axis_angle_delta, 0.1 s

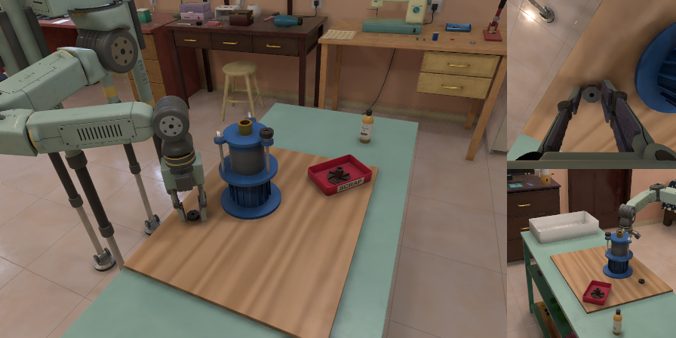R 577 -87 32, 0 0 -100, 61 79 0, 34. Base. Camera 1096 -421 572, -56 59 -58, 76 65 -6

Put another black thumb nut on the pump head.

position: 0.0 0.0 0.0; rotation: 0.55 0.83 -0.12 0.2; gripper: 0.0
base: 0.0 0.0 0.0
